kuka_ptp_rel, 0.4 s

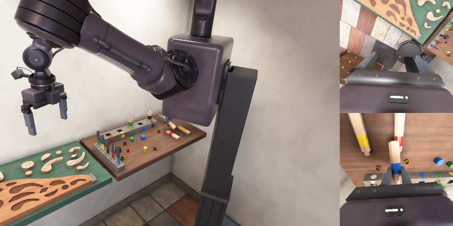R joints 47 94 -100 105 -26 -10 -68, 301 -483 94, 21 -1 -98, 31 95 6, 25. L joints 146 55 -143 116 -75 24 140, 426 306 400, 0 0 -100, 0 -100 0, 110. Torso joints 897. Base. Camera -122 764 765, 28 -86 -43, -93 -36 9

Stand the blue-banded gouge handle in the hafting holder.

R: PTP_REL {A1 -2.91, A2 1.76, A3 -2.69, A4 5.04, A5 21.73, A6 -6.11, A7 -8.80}
R: GRIP(12.7)
